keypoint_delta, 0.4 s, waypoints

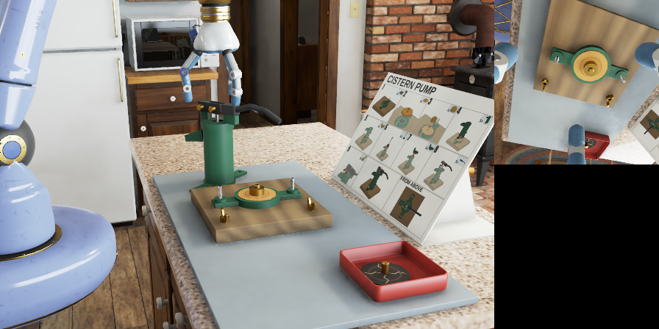R -63 207 1151, 1 100 0, 100 -1 8, 109, tips 0 -63 147, 54 31 147, -54 31 147. Base. Camera 1377, 0 30 95, 100 2 0

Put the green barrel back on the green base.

R487503636495500517505500482t500500500i500500500m500500500 B500500500
